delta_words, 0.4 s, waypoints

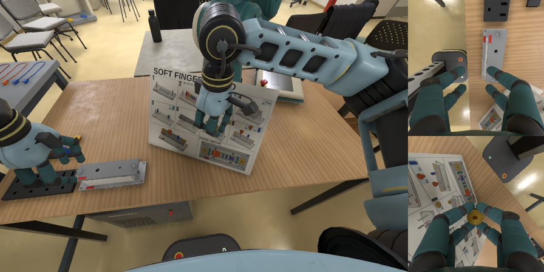R 23 316 269, -1 100 0, -60 0 -80, 1, tips 19 -10 130, 19 8 130, -19 7 130, -19 -9 130. L -317 333 159, -1 100 0, -11 0 99, 35, tips 19 26 131, 19 -26 131, -19 -25 131, -19 26 131. Base. Camera 540, 0 79 61, 100 0 0

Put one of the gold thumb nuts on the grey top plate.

R left 4 tipaway 0 close 1t499502499i500495498m500495498r500507497 L left 4 down 1 tipaway 0 open 1t500500500i500500500m500500500r500501500 B502588499
